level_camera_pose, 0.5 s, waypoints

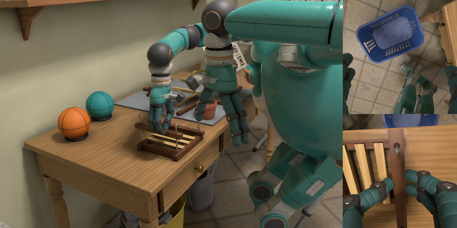R -48 415 874, -2 100 -3, -55 -4 -83, 12, tips 0 -16 145, 12 13 147, -12 13 147. L 92 295 621, 0 100 0, -50 0 86, 126, tips 0 75 145, 12 -74 147, -12 -74 147. Base. Camera 514, -2 39 92, 100 5 0
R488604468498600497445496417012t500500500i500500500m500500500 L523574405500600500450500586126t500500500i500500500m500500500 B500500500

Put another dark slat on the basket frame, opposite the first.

R488617468498600497445496417000t500517493i500486494m500486493
